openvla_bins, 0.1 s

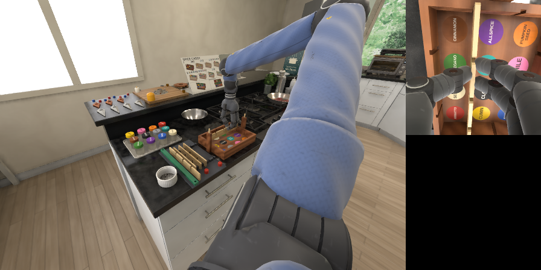R 161 -55 979, 3 87 49, 64 36 -68, 0, tips 0 -12 176, 15 10 177, -15 10 177. Base. Head -59 31. Camera 543, 0 -85 -52

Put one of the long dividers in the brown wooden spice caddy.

128 133 132 128 128 128 0 128 128 128 128 128 128 128 128 128 128 128 128 128 128
